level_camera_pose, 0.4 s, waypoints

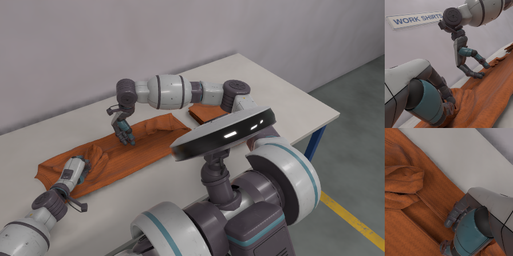R -240 951 983, 35 88 -32, -65 47 60, 29, tips 21 33 153, 30 83 155, 6 83 154. L -382 946 806, 5 74 67, -5 67 -74, 0, tips 22 -55 149, 30 -67 153, 6 -67 153. Base. Camera 1792, 3 66 75, 100 -4 0
R440738496535588468435547560029t500500500i500500500m500500500 L405737451505574567495567426000t500500500i500500500m500500500 B500500500

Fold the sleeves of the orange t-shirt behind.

R432738490536588469433547557029 L405737452t502486494i499513495m501504498
